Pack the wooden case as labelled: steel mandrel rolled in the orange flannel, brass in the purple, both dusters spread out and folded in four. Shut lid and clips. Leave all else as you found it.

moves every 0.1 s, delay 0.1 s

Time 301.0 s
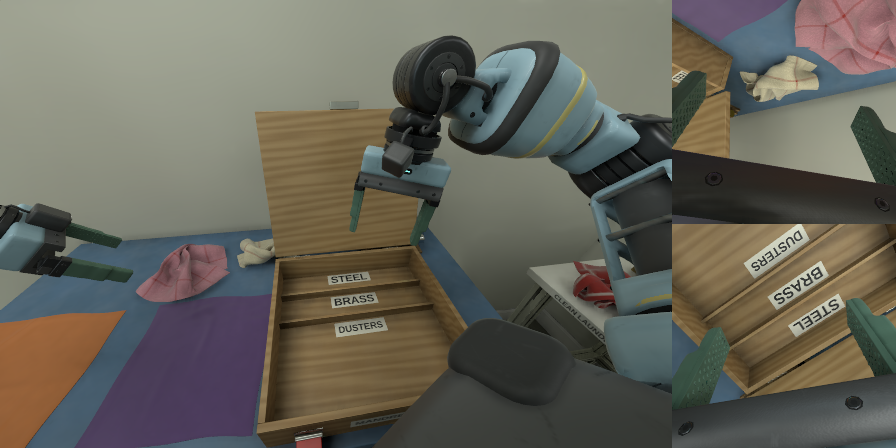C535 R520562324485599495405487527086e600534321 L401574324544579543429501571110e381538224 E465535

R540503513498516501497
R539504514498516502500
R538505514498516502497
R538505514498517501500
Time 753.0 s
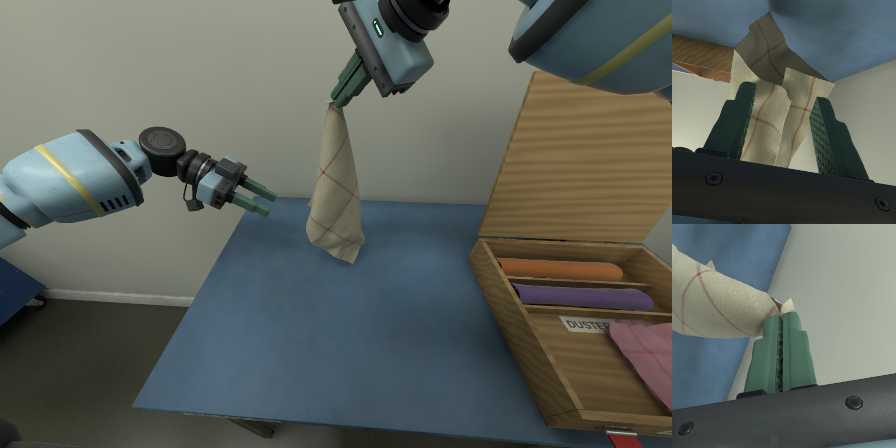C542 R497526345450571549452430553002e584521284 L464578349586551492508501600038e379551286 E505542

L528493505500500494500
L528494503500500494500e513511509
L526497501500500496500
L523499499500499498497
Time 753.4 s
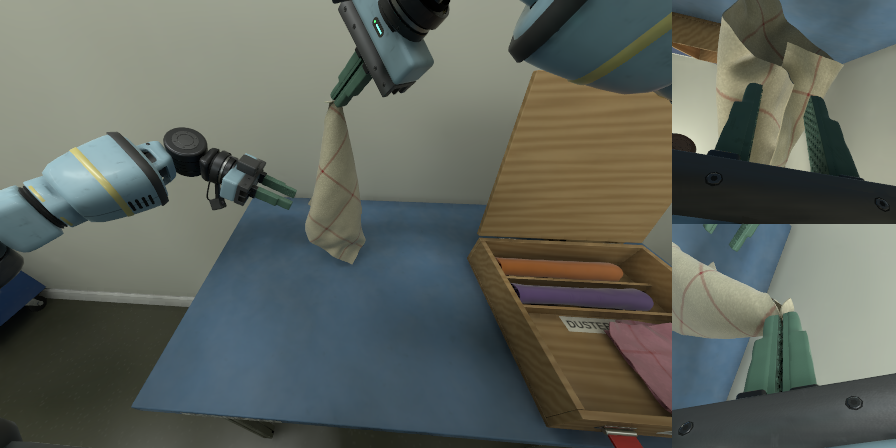C542 R497526345450571549452430553002e584521284 L474575350589545492509500600033e384554289 E505542

L520501498
L517503498
L515504499
L511505499
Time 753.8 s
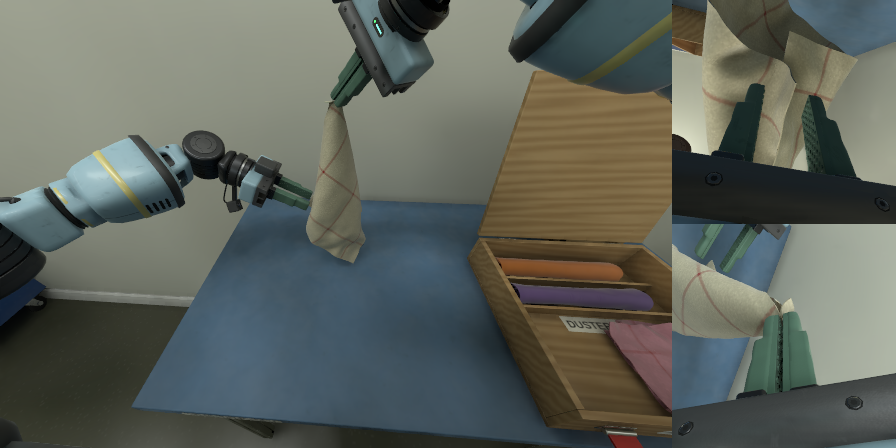C542 R497526345450571549452430553002e584521284 L483576350590544493508500600030e387556291 E505542

L508504500
L505504500
hold
hold
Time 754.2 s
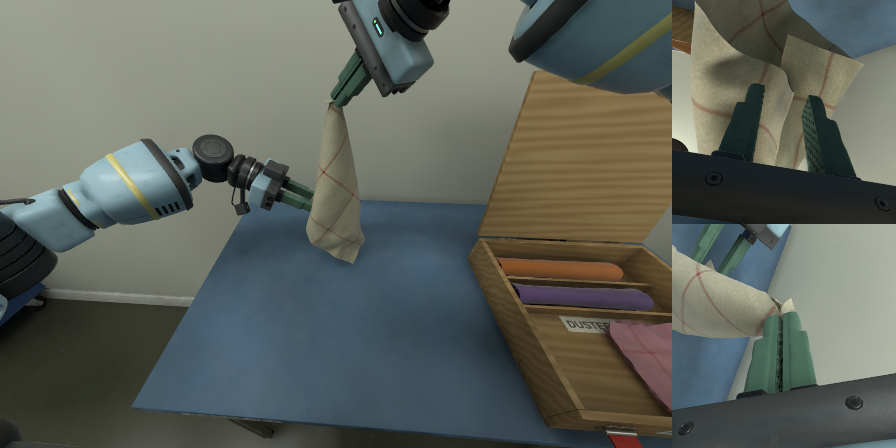C542 R497526345450571549452430553002e584521284 L486578349590544493508500600030e389557292 E505542

hold
L500500500
hold
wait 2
L502501500500500500490
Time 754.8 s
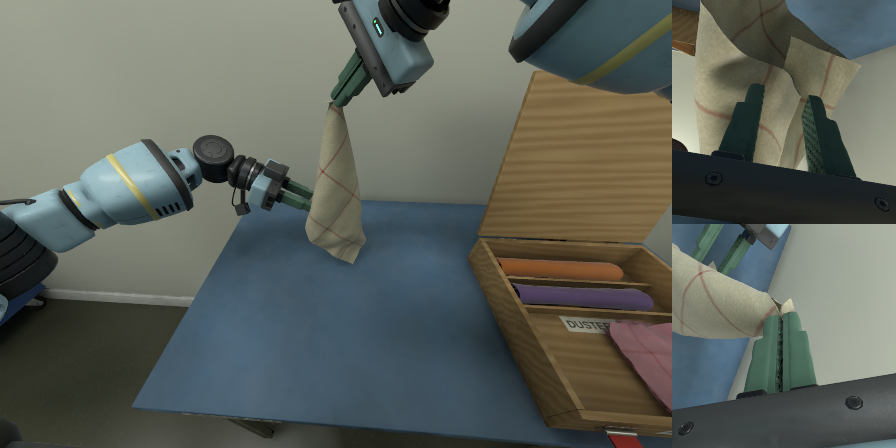C542 R497526345450571549452430553002e584521284 L486578349590544493508500600030e389557292 E505542

L503501500500500500470
L502501500
hold
hold
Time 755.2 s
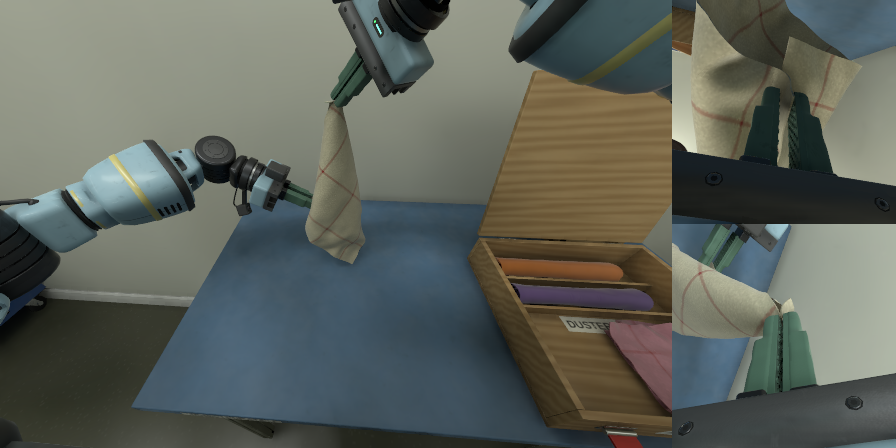C542 R497526345450571549452430553002e584521284 L487578349590544493508500600002e390557293 E505542

hold
hold
hold
hold
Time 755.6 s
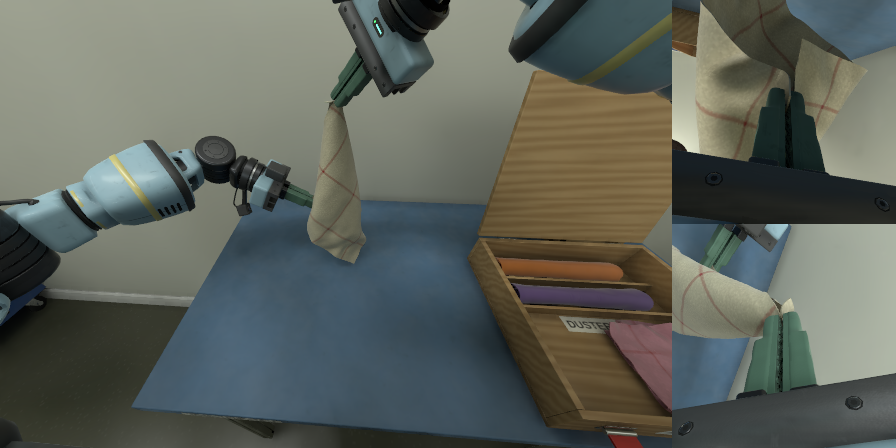C542 R497526345450571549452430553002e584521284 L487578349590544493508500600002e390557293 E505542

hold
hold
hold
hold
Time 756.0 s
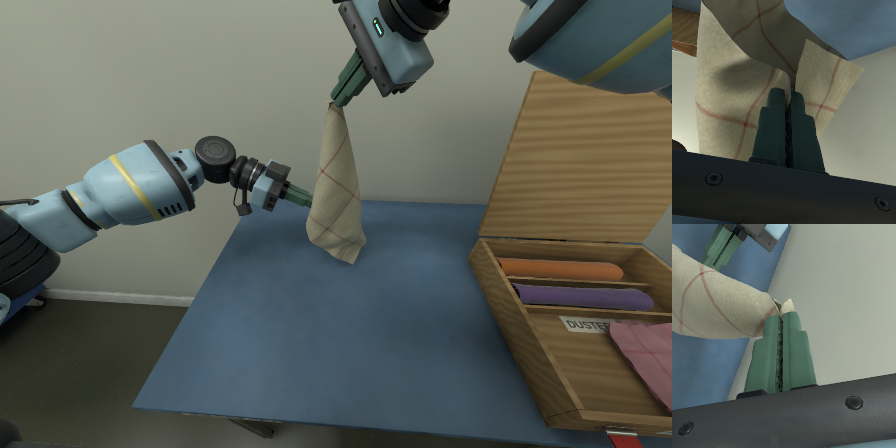C542 R497526345450571549452430553002e584521284 L487578349590544493508500600002e390557293 E505542

hold
hold
hold
hold
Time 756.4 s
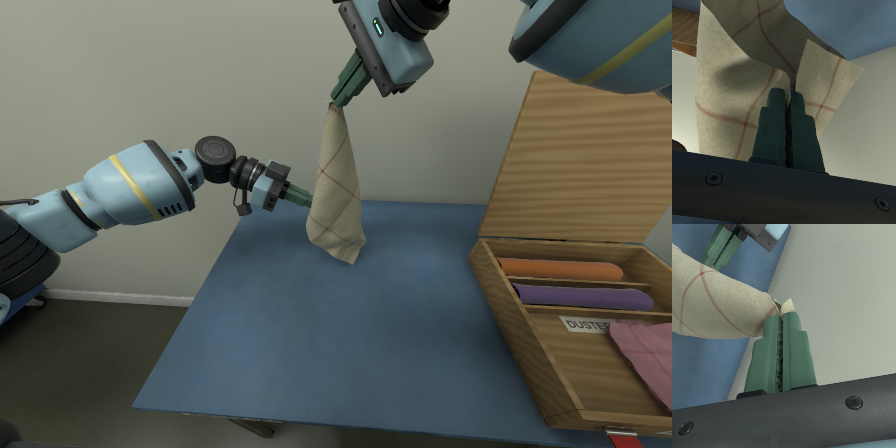C542 R497526345450571549452430553002e584521284 L487578349590544493508500600002e390557293 E505542

hold
hold
hold
hold
R502501499499502501500 L499499500500500501500
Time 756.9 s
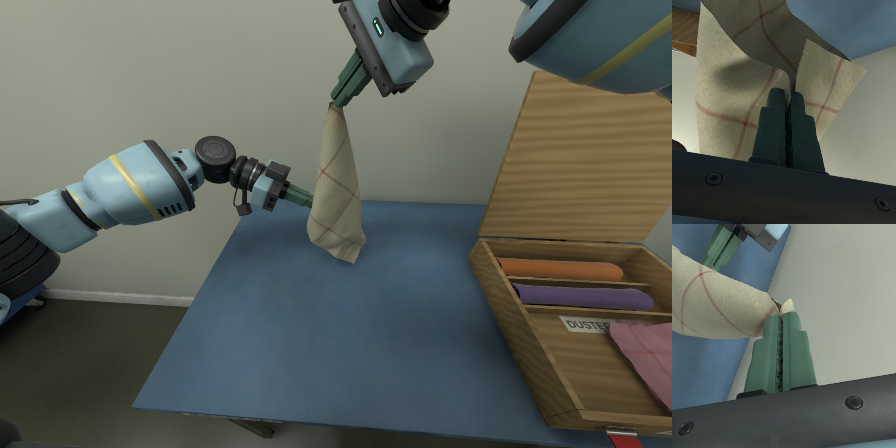C542 R497526345450571549452430553002e584521284 L487578349590544493508500600002e390557293 E505542

R504501498497504503500 L497498499500500503500
R507502498494506504500 L495497498500500505500
R508502497492508505500 L493497497500500506500
R509503495491511506500 L492496496501501507500e496484498
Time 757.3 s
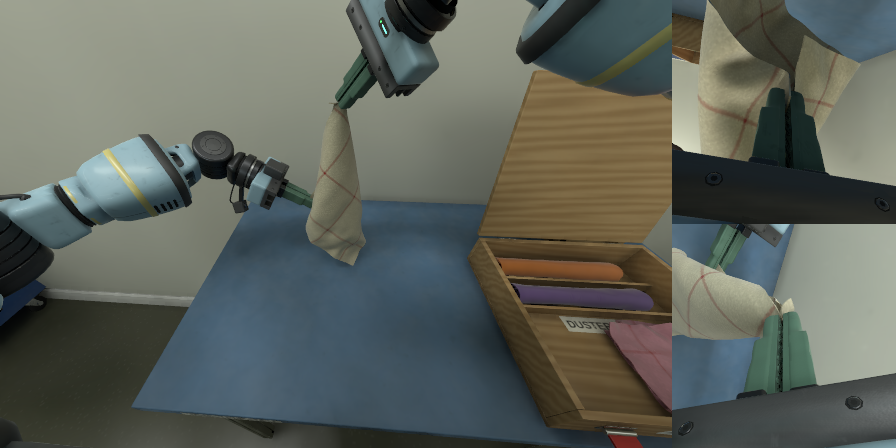C542 R499527344450572548461432562002e586521283 L485577349587550493508500600002e389554292 E505542

R510503494490512506500 L492495495501501508500
R511503494490512506500 L493494494501500509500
R511504494489512507500 L494495493500500509500
R510504494489512507500 L494494494500500508500
